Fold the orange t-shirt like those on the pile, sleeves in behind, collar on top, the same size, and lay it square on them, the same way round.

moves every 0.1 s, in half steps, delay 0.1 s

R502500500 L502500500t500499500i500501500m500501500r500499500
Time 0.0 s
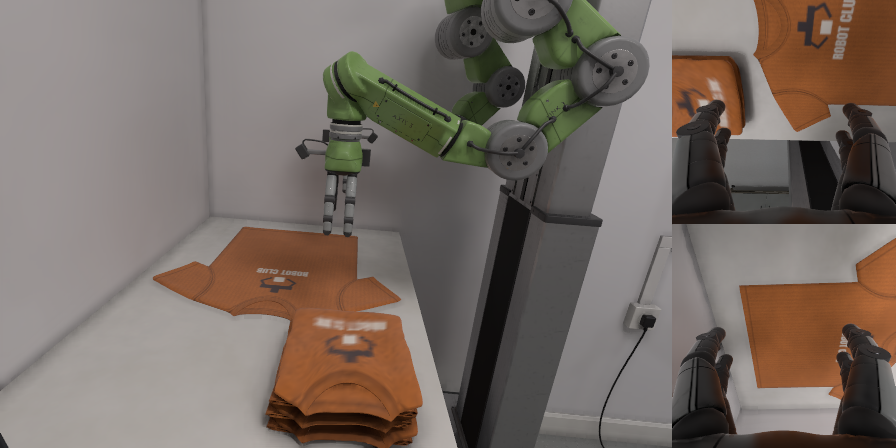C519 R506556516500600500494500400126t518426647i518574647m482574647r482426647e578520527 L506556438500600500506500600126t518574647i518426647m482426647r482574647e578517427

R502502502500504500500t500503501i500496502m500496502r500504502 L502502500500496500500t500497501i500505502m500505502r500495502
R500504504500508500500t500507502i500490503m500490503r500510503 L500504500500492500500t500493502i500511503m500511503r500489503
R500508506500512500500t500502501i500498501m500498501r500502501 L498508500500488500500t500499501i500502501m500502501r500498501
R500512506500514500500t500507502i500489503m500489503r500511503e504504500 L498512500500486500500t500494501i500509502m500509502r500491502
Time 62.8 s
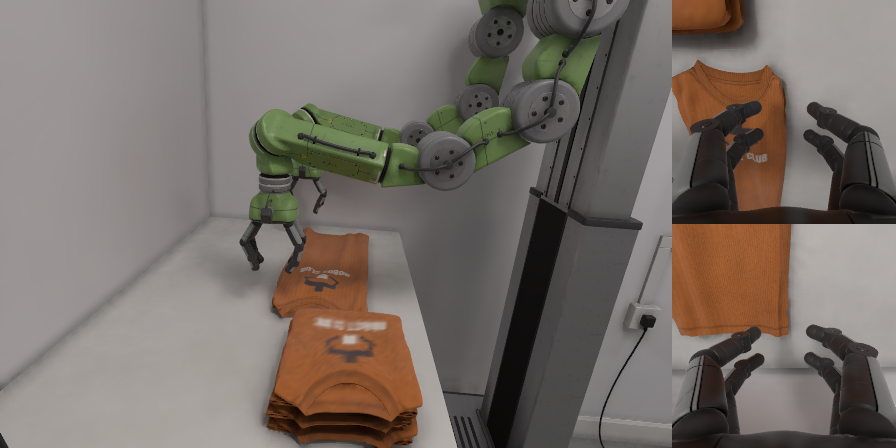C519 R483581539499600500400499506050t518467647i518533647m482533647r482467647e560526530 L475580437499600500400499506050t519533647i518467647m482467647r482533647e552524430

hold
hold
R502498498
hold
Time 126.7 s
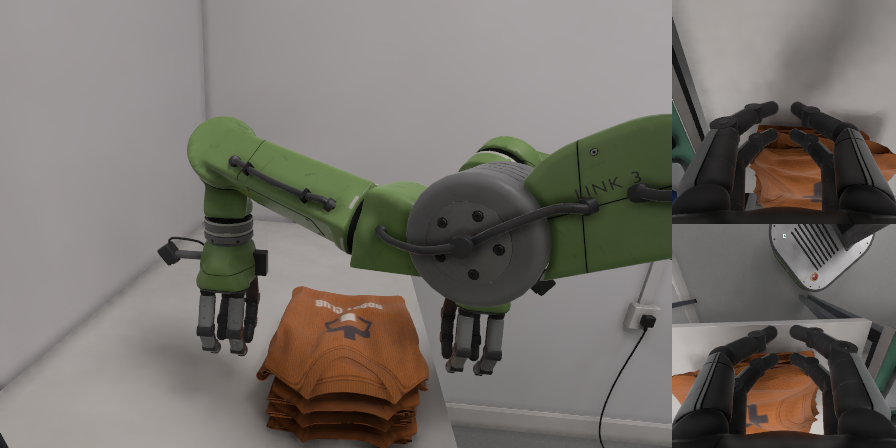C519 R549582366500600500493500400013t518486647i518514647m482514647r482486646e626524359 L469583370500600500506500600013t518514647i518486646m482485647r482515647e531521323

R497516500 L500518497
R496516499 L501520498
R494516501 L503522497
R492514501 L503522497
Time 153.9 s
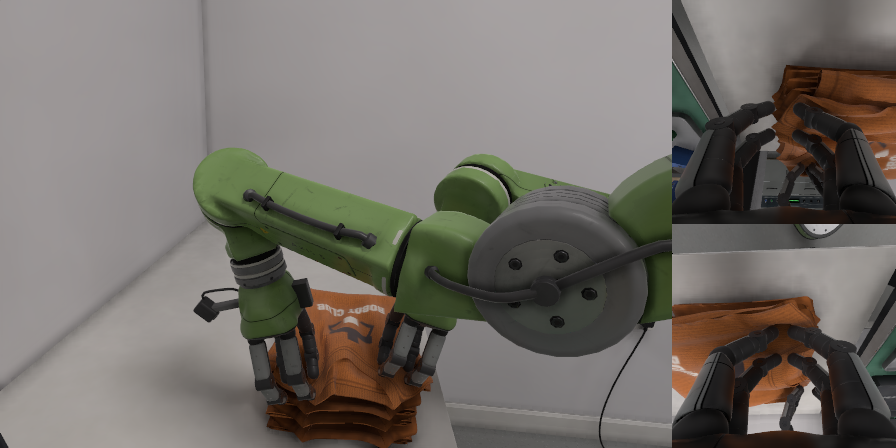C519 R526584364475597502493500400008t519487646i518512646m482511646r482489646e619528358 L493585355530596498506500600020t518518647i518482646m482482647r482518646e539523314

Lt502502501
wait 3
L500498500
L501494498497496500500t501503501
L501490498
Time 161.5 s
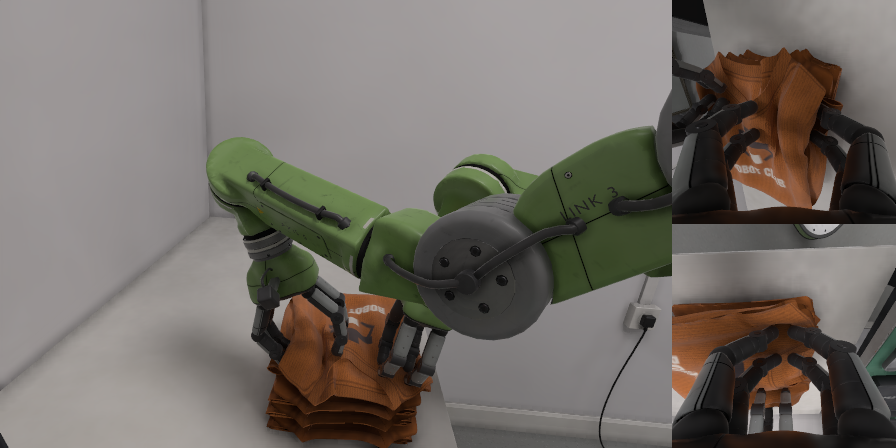C519 R526584364475597502493500400008t519488646i518512646m482511646r482489646e619528358 L497583370538592497408538506059t518537647i518463647m482463647r482538646e533527323

L511502499
hold
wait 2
Lt501500500
Le497494500
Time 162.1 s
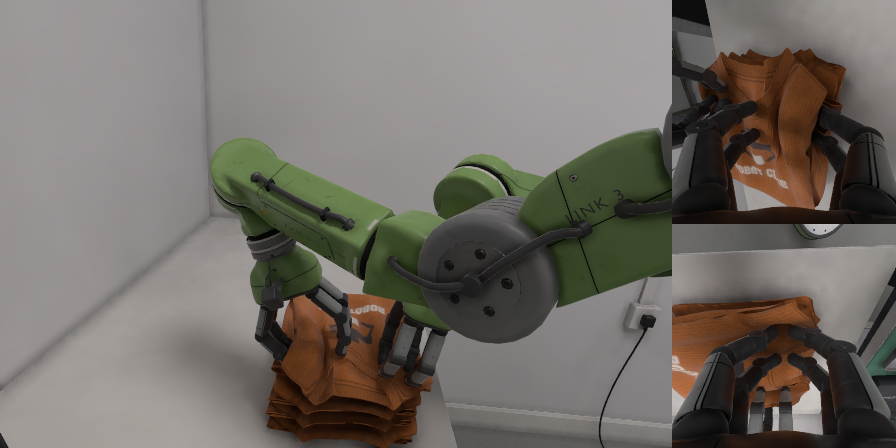C519 R526584364475597502493500400008t519488646i518512646m482511646r482489646e619528358 L498583370538592498408538506058t518537646i518463647m482463647r482538646e534528323

L507502498
L510502498
L511502499
L511500499t500501501
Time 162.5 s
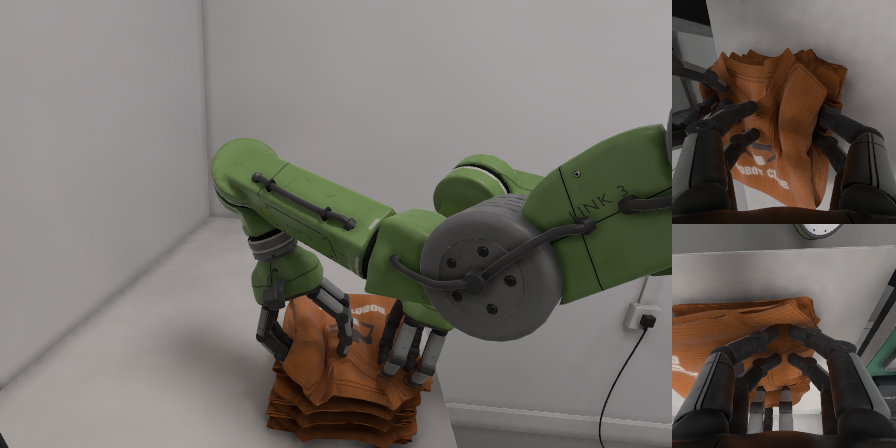C519 R526585364475597502493500400008t519488645i518512646m482511646r482489646e619528358 L499583370538592498408538506059t519537646i518463647m482463647r482538646e535527322

L510498498r500499501
L507496498
L506492499
L503486500
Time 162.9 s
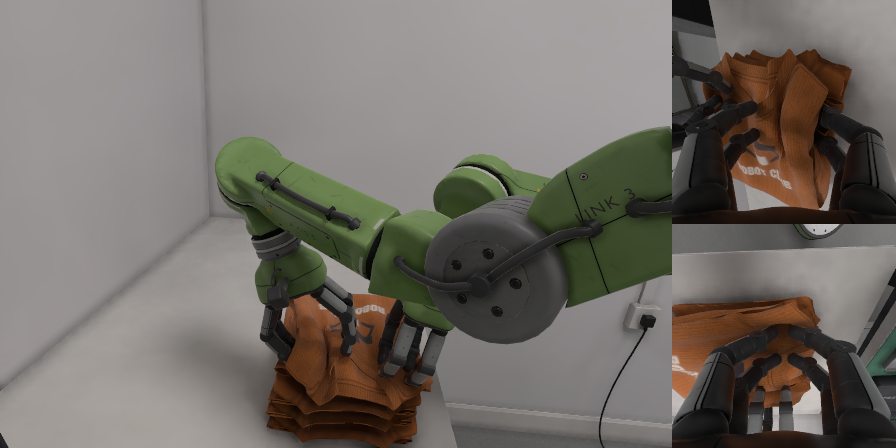C519 R526585364475597502493500400008t519488645i518512646m482511646r482489646e619528358 L500582370539592497408539506060t519538647i518463647m482463647r482538647e535527322

L500482500
L496482499t500499499r500500499
L493484499
L490488500
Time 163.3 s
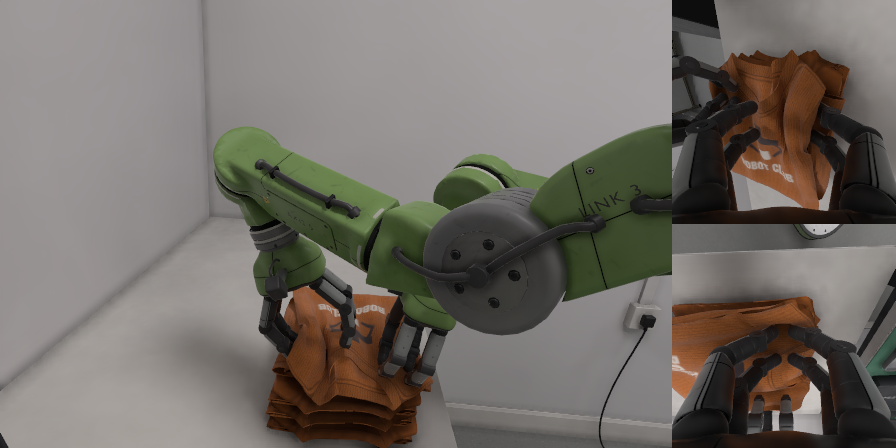C519 R526584364475597502493500400008t519488645i518512646m482511646r482489646e619528358 L499579370539592497408539505059t519537647i518463647m482463647r482537647e534525323

L489490501
L489492501
L489492501
L489494501
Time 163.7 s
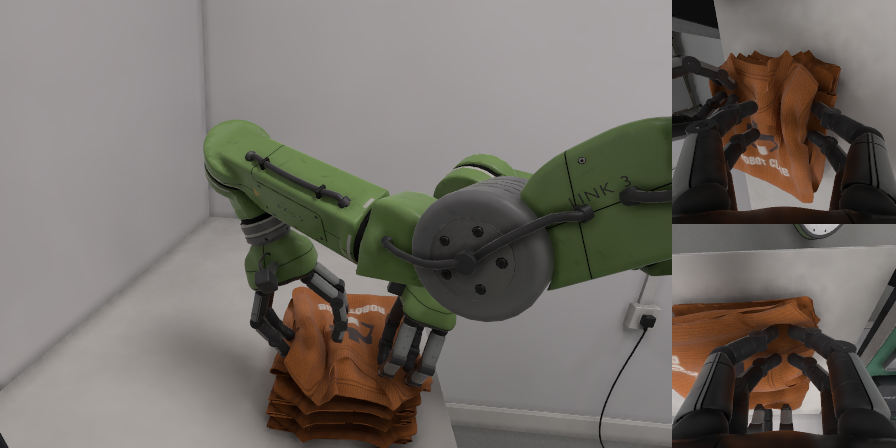C519 R526585364475597502493500400008t519488645i518512646m482511646r482489646e619528358 L496577370539592497408539506059t519537646i518463647m482463647r482537646e532523324

L493496499
L496496499
hold
hold
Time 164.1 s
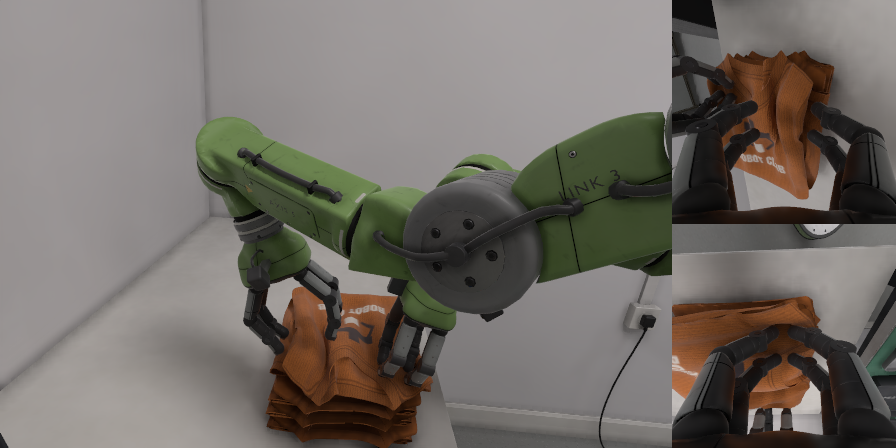C519 R526585364475597502493500400008t519488645i518512646m482511646r482489646e619528358 L494577370539592497408539506059t519537646i518463647m482463647r482537646e531523324

hold
L503494500t500498500i500503500m500503500r500497500
L504490498502500501500t500493499i500511498m500511498r500489498
L506486499500500503500t500496500i500504500m500503500r500496500
L506484499500500503500t500491499i500512498m500512498r500488498
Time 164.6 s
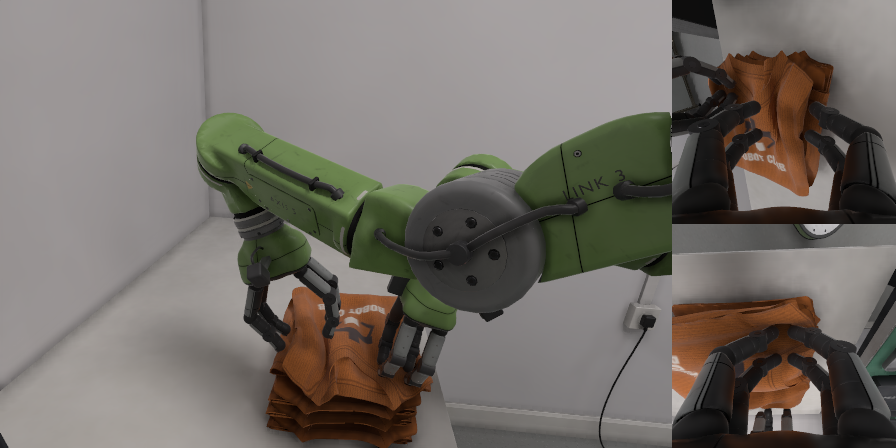C519 R526585364475597502493500400008t519488645i518512646m482511646r482489646e619528358 L494575370538592498408538506047t519532646i518469646m482469646r482531645e531522324

L506484499500500503500t500499501i500500501m500501501r500500501
L507486498500500503500t500496500i500506500m500506500r500494500
L510488498500500503500t500486497i500519495m500519495r500481495
L511490499499500504500t500496500i500504500m500504500r500497500
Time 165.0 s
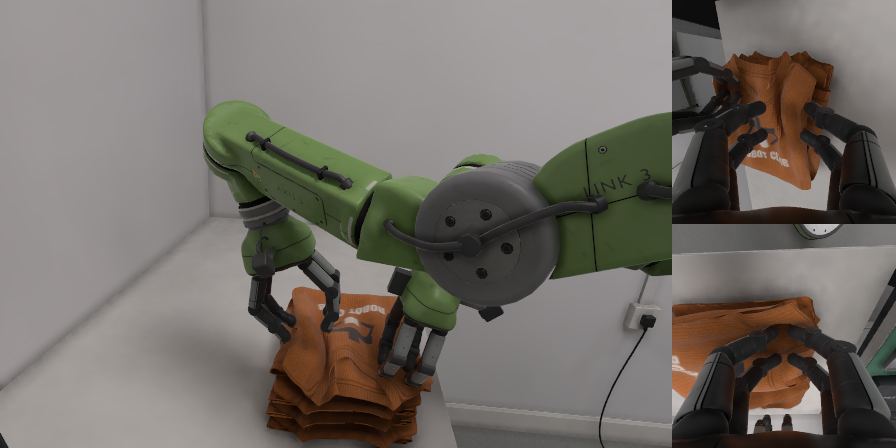C519 R526585364475597502493500400008t519488645i518512646m482511646r482489646e619528358 L495572370536593498407536506032t519525646i518477645m482477645r482523645e533520323

L514492499499500504500t500497501i500502501m500502501r500498501
L518496500499500504500t500500501i500500502m500500502r500501502
Re500502500 L527502499500500503500t500488496i500517494m500517494r500483494e522502489
L531506497502500504500t500497501i500502501m500503501r500498501e526504487
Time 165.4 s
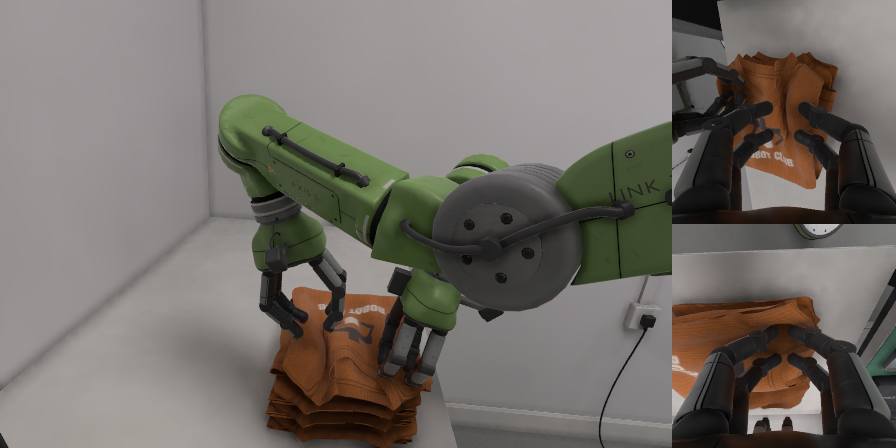C519 R526585364475597502493500400008t519488645i518512646m482511646r482489646e619528358 L499572370533594498406533506019t519519645i518485645m482485645r482516645e537520321

Re500502500 L532508498501500506500t500498502i500501502m500501502r500499502e527504486
Re500506500 L532510498t500500503i500498504m500498504r500503504e526504487
L527512499500500503500t500496500i500503501m500503501r500498501e519508490
L518516500t500494500i500505500m500505500r500495500e513510493
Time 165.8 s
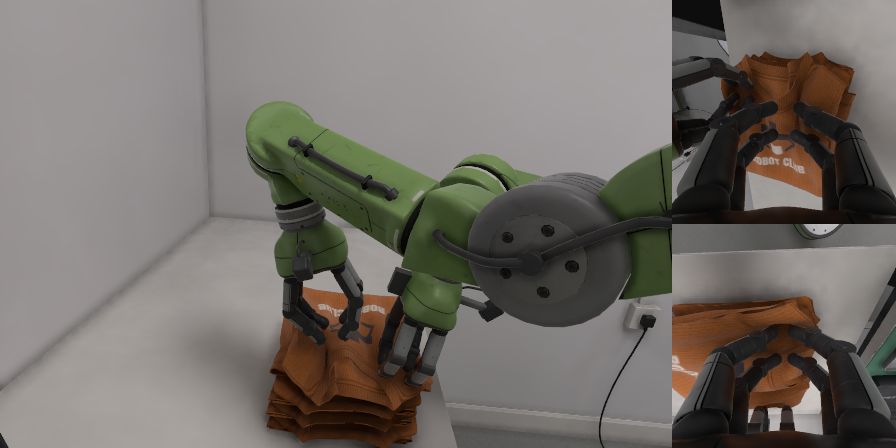C519 R526585364475597502493500400008t519488645i518512646m482511646r482489646e619528358 L505574369530595498405530506014t519516647i518486647m482486647r482515647e542521319

L514520499t500494500i500506500m500506500r500495500e509508495
L511522499t500495500i500505500m500506500r500495500e505506497
Re500494500 L506520499t500494500i500505500m500506500r500495500
L504516498t500494500i500505500r500495500
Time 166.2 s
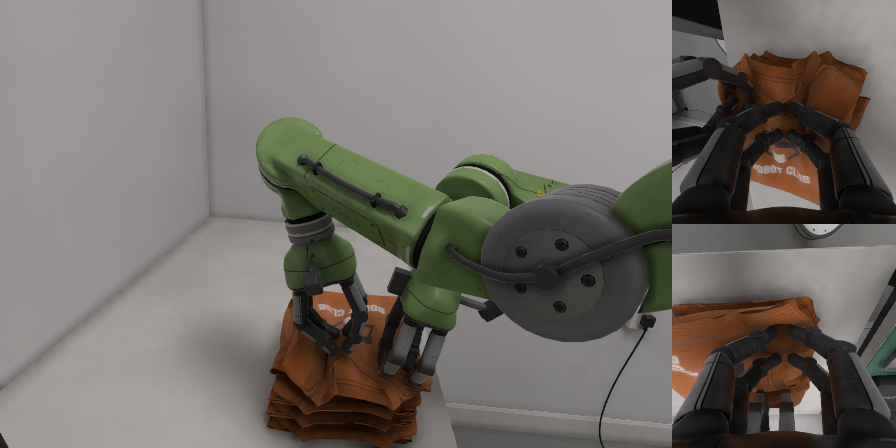C519 R526584364475597502493500400008t519488645i518512646m482511646r482489646e619528358 L507579369530595498405530506000t519509647i518493647m482494647r482509647e544523317

L503512500t500494500i500506500m500506500r500495500
L503512500t500494499i500507499m500506499r500494499
L500510500t500494499r500493499
L501508498t500493497i500510496m500509496r500492497
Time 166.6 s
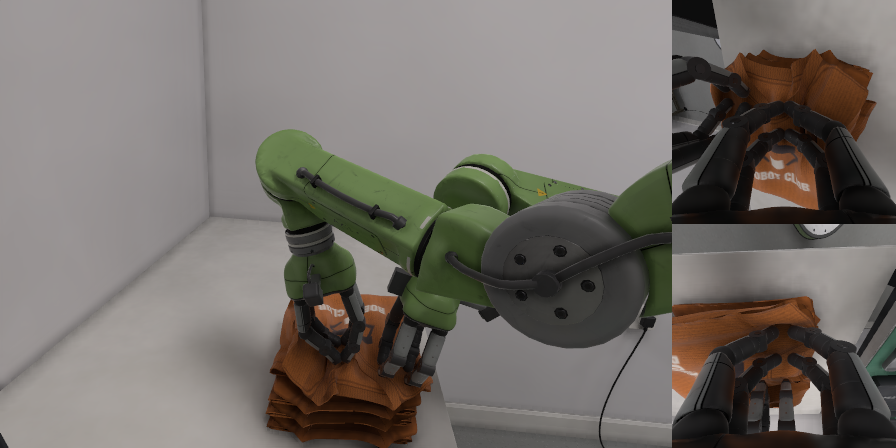C519 R526585364475597502493500400008t519488645i518512646m482511646r482489646e619528358 L507582369530595498405530506000t519506648i518494649m482495648r482507648e544524317

L501504498t500481490i500527485m500527485r500475486
L500504500t499470481i500541470m500541470r500461472
Lt499467476i500546462m500546462r500456464
L497500500
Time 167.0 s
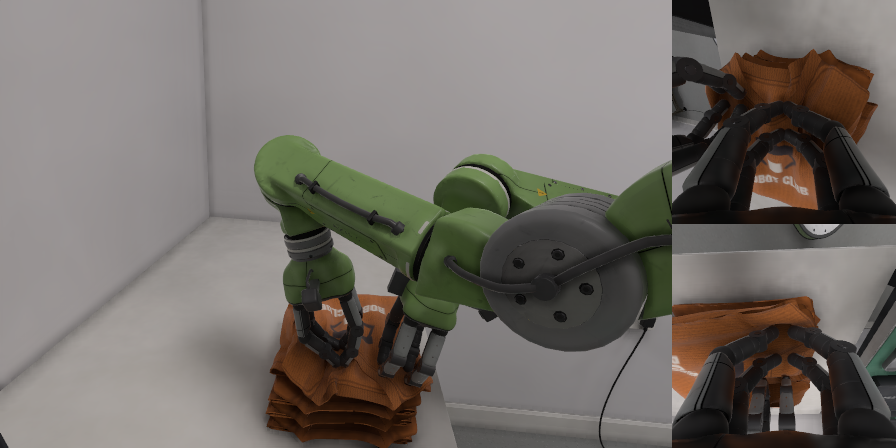C519 R526585364475597502493500400008t519488645i518512646m482511646r482489646e619528358 L507583369530595498405530506000t518503647i518494648m482497648r482506647e544525317

L496498499t500468477m500544463
L494498501r500457465
L494500501
L493500499
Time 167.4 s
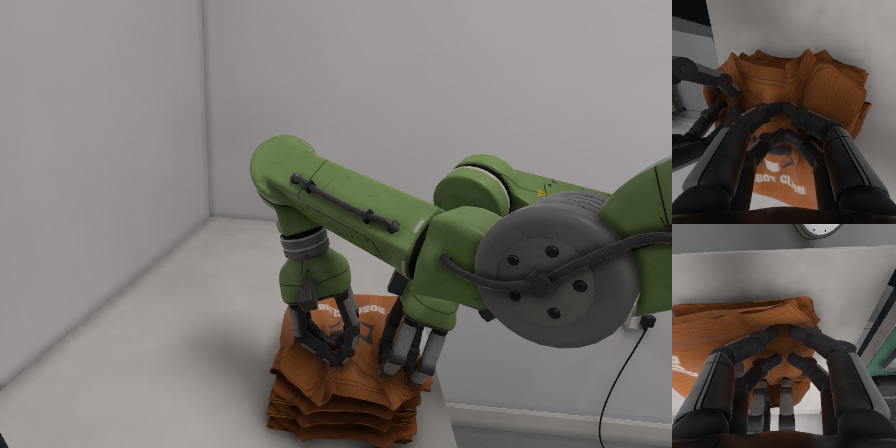C519 R526585364475597502493500400008t519488645i518512646m482511646r482489646e619528358 L505583369530595498405530506000t519503647i518494648m482497648r482506647e543524318

L490498500
L489498501
L492498501
L492500501
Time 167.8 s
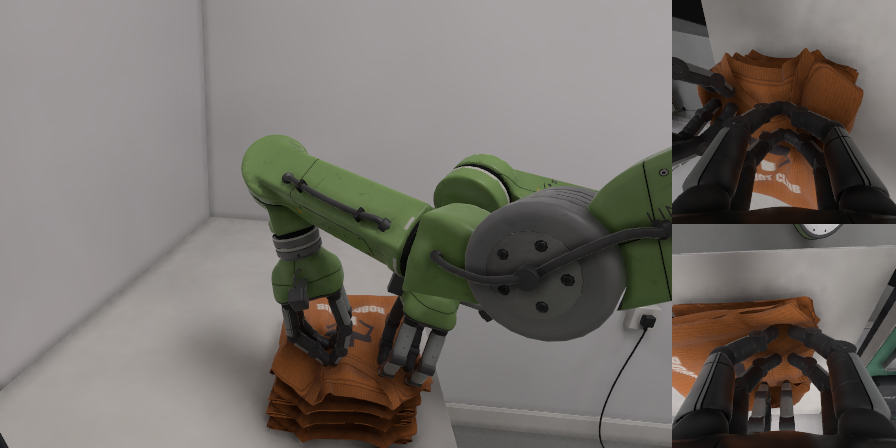C519 R526585364475597502493500400008t519488645i518512646m482511646r482489646e619528358 L503583369530595498405530506000t519503647i518494648m482497648r482506647e541524319

L490498500
L487498500
L489498501
L492500501
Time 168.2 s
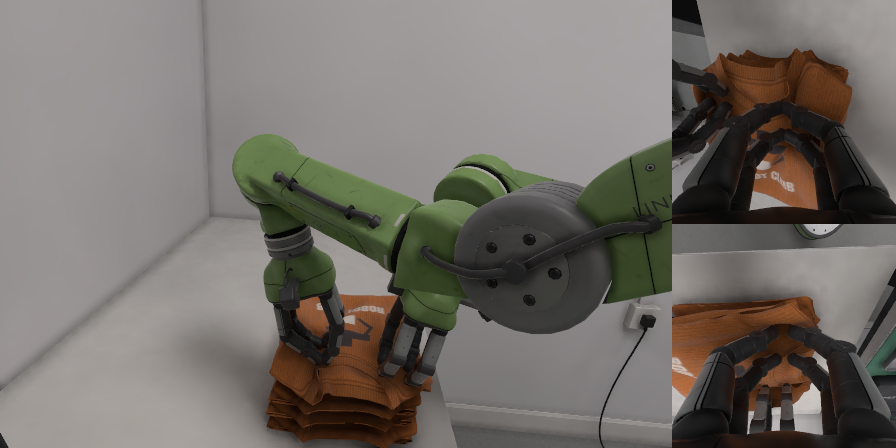C519 R526585364475597502493500400008t519488645i518512646m482511646r482489646e619528358 L500583370530595498405530506000t519503647i518494648m482497648r482506647e539523320

L492498501
L492498501
L493498499
L493498499
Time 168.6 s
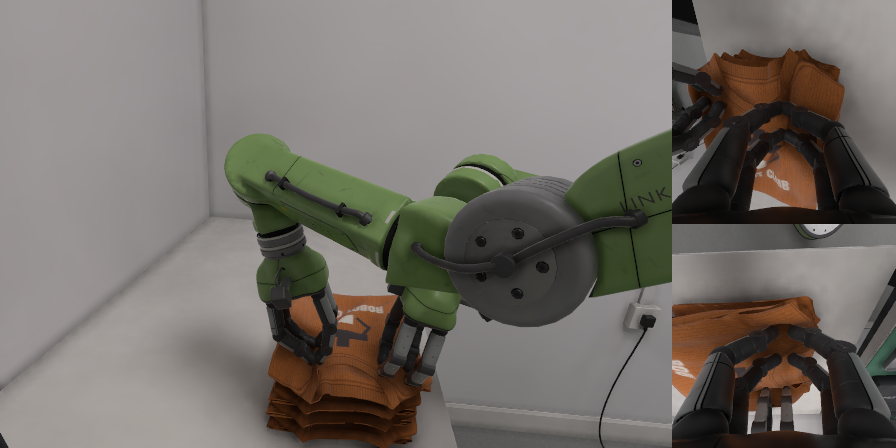C519 R526585364475597502493500400008t519488645i518512646m482511646r482489646e619528358 L498583370530595498405530506000t519503647i518494648m482497648r482506647e538522321

hold
L497500500
hold
hold
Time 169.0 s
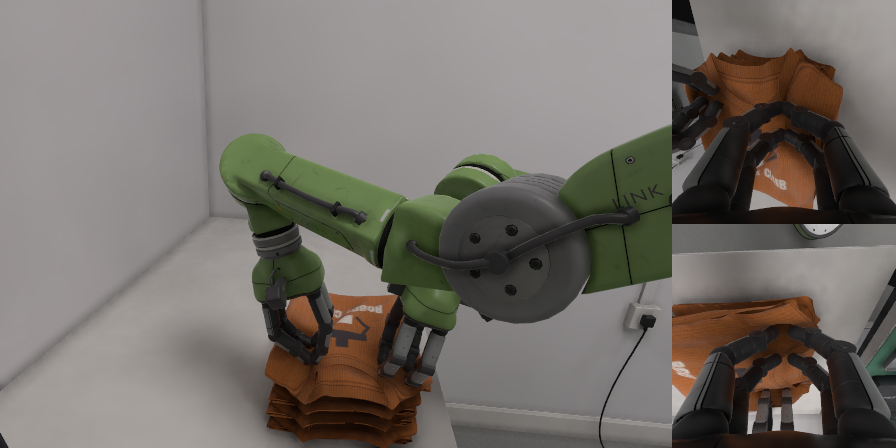C519 R526584364475597502493500400008t519488645i518512646m482511646r482489646e619528358 L496583370530595498405530506000t519503647i518494648m482497648r482506647e537522321

hold
R503498500 L503496500
R503496500 L503494500
R503494500 L501492498
R503492500 L501492498
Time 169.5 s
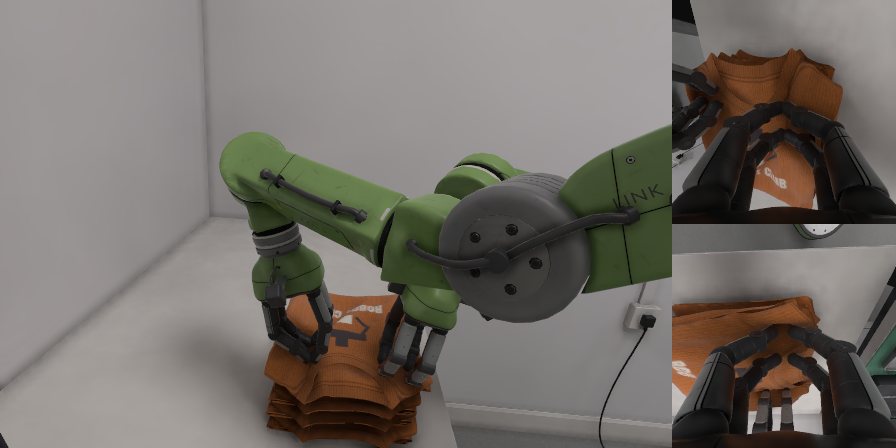C519 R526584364475597502493500400009t519487646i518512646m482511646r482489646e619528358 L496582370530595498405530506000t519503647i518494648m482497648r482506647e537522321

R503488500 L503490500
R503486500 L503488500
R502484501 L503484500
R502482501t500498500i500503500m500504500r500495500 L503484500
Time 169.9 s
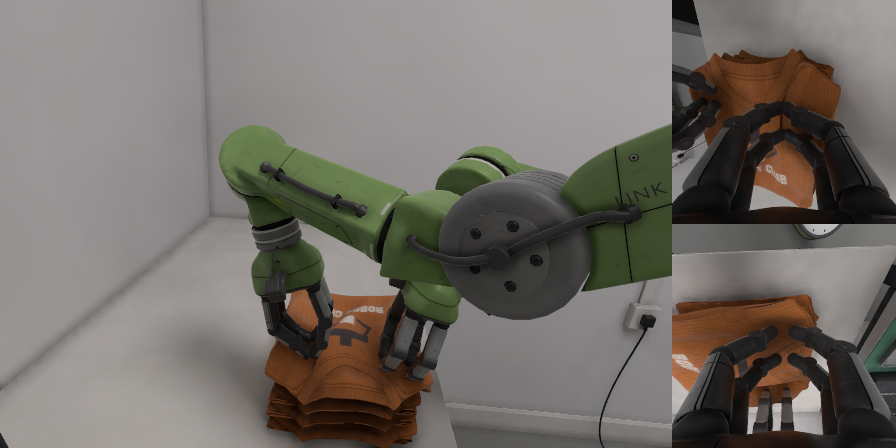C519 R527581364475597502493500400010t519487646i518512646m482511646r482489646e619527358 L496580370530595498405530506000t519503647i518494648m482497648r482506647e537521321

R503480500t500496500i500505500m500507500r500493500 L500482500
R503478500t500497500i500504500m500505500r500495500 L500480500t500469478i500546463r500457466
R503474503500500497500t500493500i500507500m500508500r500492500 L502478501500500503500t500478485i500536474m500534475r500467477
R505472507499500494500t500497500i500504500m500504500r500496500 L502474501501500506500t500490494i500518489m500516490r500483491
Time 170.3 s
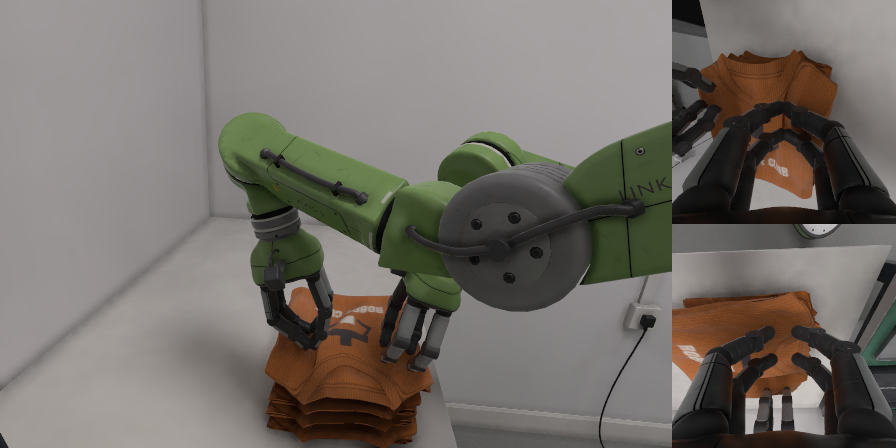C519 R527577364476597502493500400019t519482646i518517646m482518646r482483646e618526359 L496576370529596499404529506000t519503647i518494648m482497648r482506647e537520321

R507468513499500494500t500492500i500508500m500508500r500492500 L498470506499500507500t500506500i500497498m500495499r500503499
R511466522501500493500t500497500i500504500m500503500r500496500 L496466515501500508500t500502500i500500499m500498499r500500499
R512462530499500492500t500492500i500508500m500508500r500492500 L493464518500502510500t500506500i500495499m500494499r500505500
R514460537499500492500t500497500i500503500m500503500r500496500 L491462521500502510500t500502500i500498500m500497500r500502500
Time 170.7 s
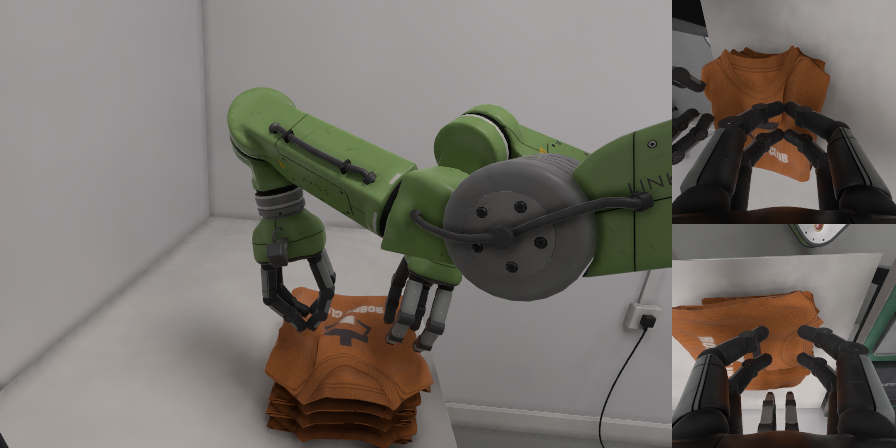C519 R528569369481598501493500400033t519475646i518524646m482524646r482476646e616523360 L494569372523597499403523506000t519508647i518492647m482493647r482508646e537517322

R514462540500500490500t500493500i500508500m500508500r500492500 L490462525500500510500t500507500i500493500m500492500r500507500
R514462543500500490500t500497500i500503500m500503500r500497500 L490462525501500511500t500502500i500497500m500497500r500502500
R514462543499500492500t500493500i500508500m500508500r500492500 L490462525502500510500t500507500i500493500m500493500r500507500
R513466541499500492500t500497500i500503500m500503500r500497500 L491466524501500508500t500502500i500498500m500498500r500502500
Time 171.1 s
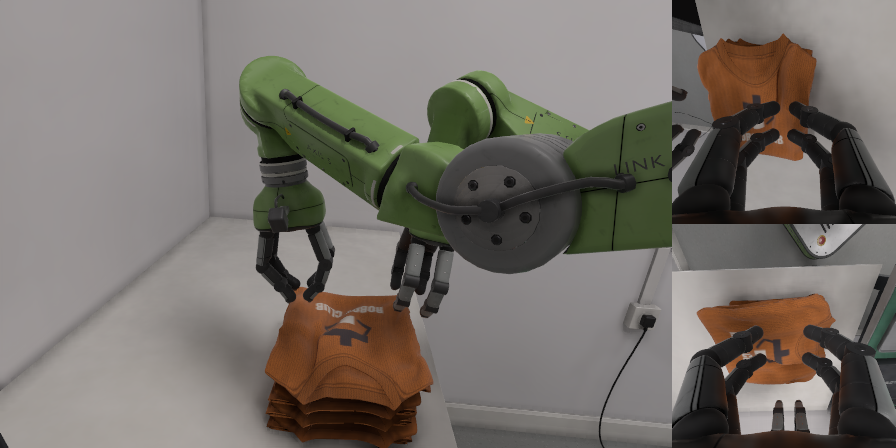C519 R531561378487599501493500400046t519469646i518531646m482531646r482469646e613519363 L491561378515599499401515506010t519513647i518487647m482487647r482513647e536514326

R513468541499500492500t500493500i500508500m500508500r500492500 L491468524501500508500t500507500i500493500m500493500r500507500
R512468543501500493500t500497500i500503500m500503500r500497500 L491468524501500508500t500502500i500498500m500498500r500503500
R510470544501500493500t500493500i500508500m500508500r500492500 L493470525501500508500t500507500i500493500m500493500r500507500
R510472544501500493500t500498500i500503500m500503500r500497500 L493472525501500508500t500502500i500498500m500498500r500502500
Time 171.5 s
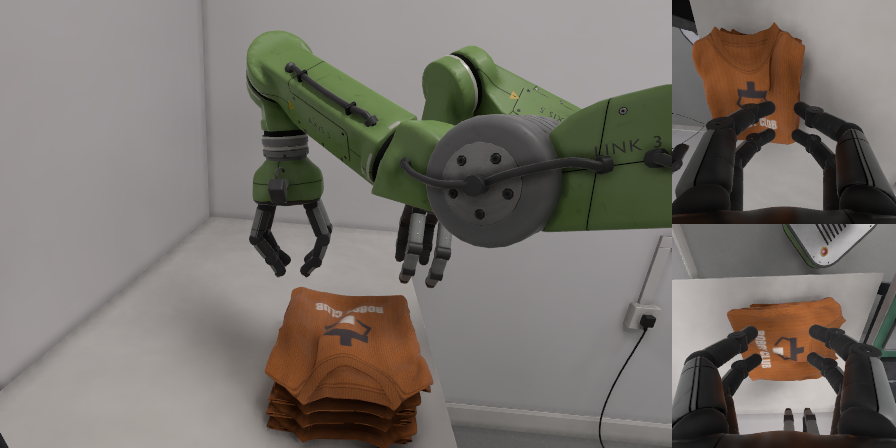C519 R533556386492600500494500400057t519464646i518536646m482536646r482464646e611515366 L489556383510599499401510506020t519518647i518482647m482482647r482518647e535512328

R510474544499500494500t500493500i500507500m500507500r500493500 L494474523499500507500t500507500i500493500m500493500r500507500
R510478542501500496500t500498500i500503500m500503500r500498500 L494474523499500507500t500502500i500497500m500498500r500502500
R508478540501500496500t500493500i500507500m500507500r500493500 L494478523501500506500t500507500i500493500m500493500r500507500
R510480539501500496500t500498500i500502500m500502500r500498500 L494480521501500506500t500502500i500498500m500498500r500502500
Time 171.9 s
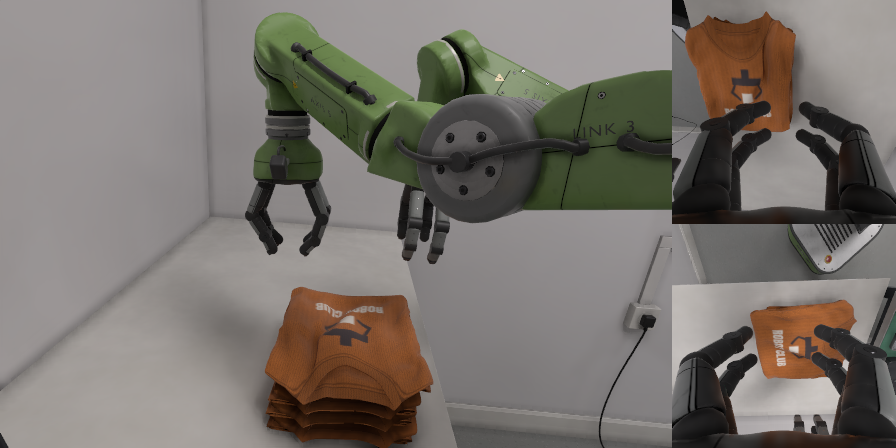C519 R535550397496600500494500400069t519457646i518543646m482543646r482458646e607509371 L487550389505600499400505506032t519525647i518476647m482476647r482524647e533508333

R508482535501500496500t500493500i500507500m500507500r500493500 L495480519502500507500t500506500i500493500m500493500r500507500
R506484531501500496500t500498500i500502500m500502500r500498500 L497484516t500501500i500498500m500497500r500503500
R507486526500500497500t500493500i500507500m500507500r500493500 L497486513502500504500t500506500i500493500m500493500r500507500
R506490521500500497500t500490500i500511500m500511500r500489500 L500488510t500511500i500489500m500489500r500511500
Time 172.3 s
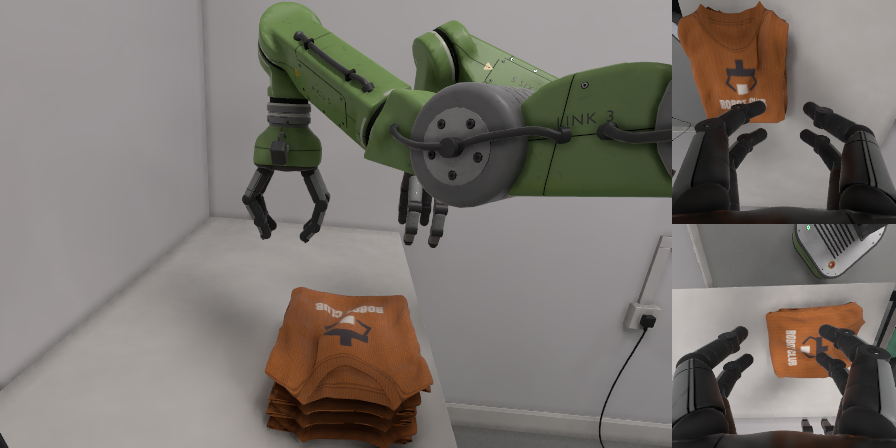C519 R536547404499600500494500400080t519452646i518548647m482548647r482452646e605505374 L485547393501600500400501506042t519529647i518471647m482471647r482529647e532506336

R504494511t500485500i500516500m500516500r500484500 L501492506500500503500t500516500i500484500m500484500r500516500
R503496503t500483500i500518500m500518500r500482500 L502496501t500517500i500482500m500482500r500518500
Rt500486501i500517500m500517500r500483500 Lt500517500i500481500m500482500r500518500
Lt500517500i500481500m500482500r500518500
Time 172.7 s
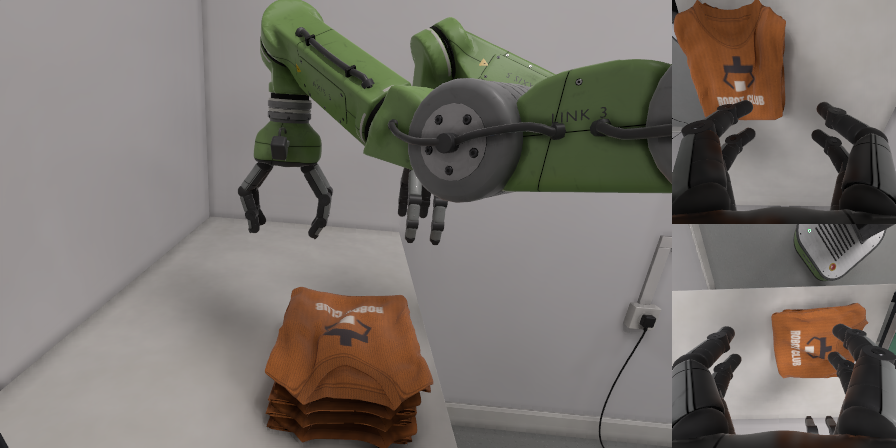C519 R536546405500600500494500400121t519432647i518569647m482569647r482431647e605504375 L485546394500600500400500506082t519550647i518451647m482451647r482549647e532506337

Rt500493500 Lt500517500i500482500m500482500r500518500
Rt500496499 Lt500518499i500482499m500481499r500519499
Rt500498499 Lt500514499i500487499m500486499r500514499
Lt500507499
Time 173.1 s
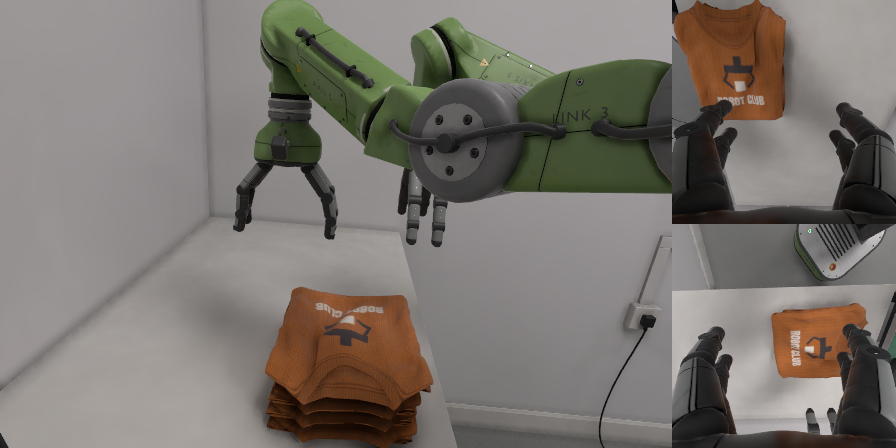C519 R536546405500600500494500400126t519425647i518574647m482574647r482426647e605504375 L485546394500600500400500506123t519570647i518431647m482431647r482569647e532506337

Lt500502500
hold
hold
hold
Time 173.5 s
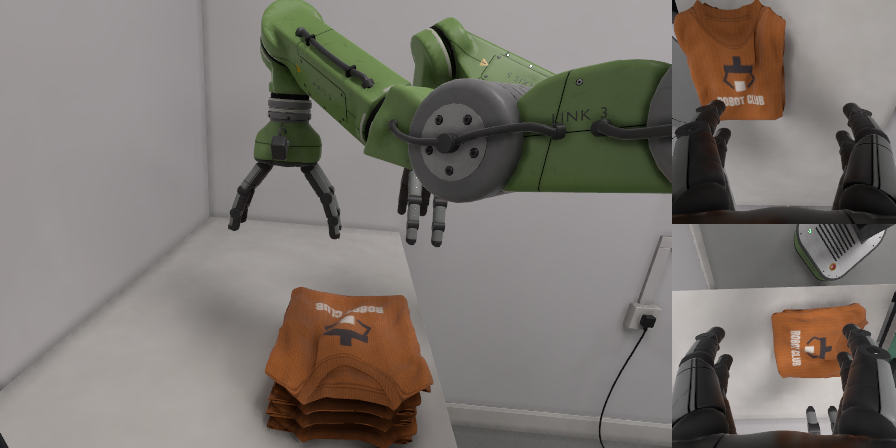C519 R536546405500600500494500400126t519426646i518574647m482574647r482426647e605504375 L485546394500600500400500506126t519574646i518426646m482426646r482574646e532506337

hold
hold
hold
hold
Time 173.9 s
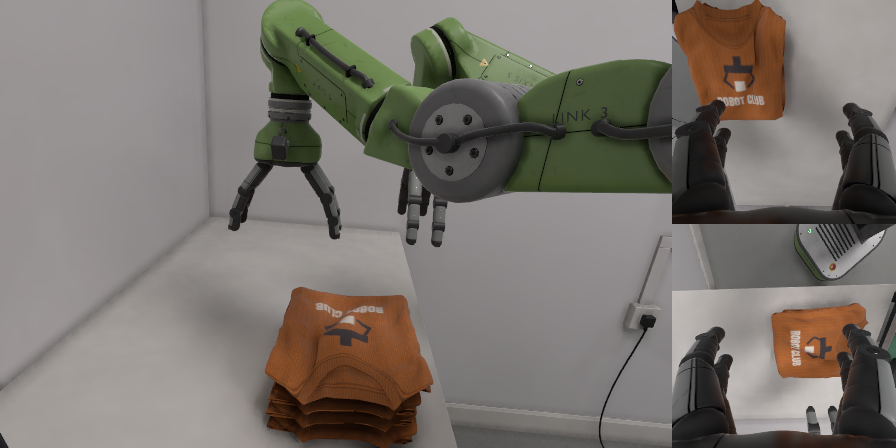C519 R536546405500600500494500400126t519426646i518574647m482574647r482426647e605504375 L485546394500600500400500506126t519574646i518426646m482426646r482574646e532506337

hold
hold
